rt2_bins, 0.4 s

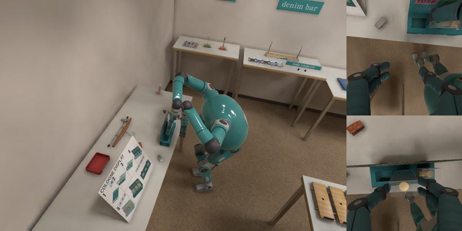R 434 101 145, 14 -16 -98, -31 -94 11, 53, tips 0 -36 145, 12 34 147, -12 34 147. L 355 249 214, 0 0 -100, -31 -95 0, 61, tips 0 40 146, 12 -38 147, -12 -38 147. Base. Camera 581 1285 1307, -10 -74 -67, -99 9 6

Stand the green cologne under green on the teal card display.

0 128 128 124 131 130 128 177 128 128 128 128 128 128 128 128 128 128 128 128 128 128 128 130 128 128 128 128 128 128 128 128 128 128 128 128
